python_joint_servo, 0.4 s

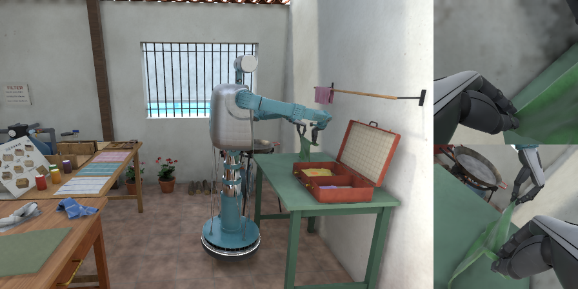R joints 82 15 -92 46 118 -58 -62, 583 -66 205, 0 0 -100, 15 99 0, 0, tips 18 37 125, 21 52 126, 7 51 126. L joints 49 27 -54 96 15 -73 53, 577 142 205, 17 0 -99, -99 0 -17, 0, tips 16 -37 126, 22 -52 126, 5 -52 126. Torso joints 400. Base. Camera -273 -1755 682, 9 96 -27, 100 -9 0
right.servo_j([1.428, 0.263, -1.598, 0.805, 2.058, -1.005, -1.091])
right.gripper.move(0.000)
right.move_thumb(0.018, 0.037, 0.125)
right.move_index(0.021, 0.052, 0.126)
right.move_middle(0.007, 0.051, 0.126)
left.servo_j([0.847, 0.475, -0.935, 1.684, 0.255, -1.282, 0.920])
left.gripper.move(0.000)
left.move_thumb(0.016, -0.037, 0.126)
left.move_index(0.022, -0.052, 0.126)
left.move_middle(0.005, -0.052, 0.126)
torso.move(0.400)
base.move(0.000, 0.000, 0.000)

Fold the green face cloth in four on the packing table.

right.servo_j([1.399, 0.396, -1.694, 1.103, 2.009, -0.833, -0.963])
right.move_thumb(0.018, 0.070, 0.111)
right.move_index(0.020, 0.034, 0.117)
right.move_middle(0.005, 0.039, 0.120)
left.servo_j([0.724, 0.528, -0.963, 1.807, 0.161, -1.283, 1.001])
left.move_thumb(0.019, -0.070, 0.111)
left.move_index(0.019, -0.032, 0.116)
left.move_middle(0.005, -0.041, 0.120)
torso.move(0.401)
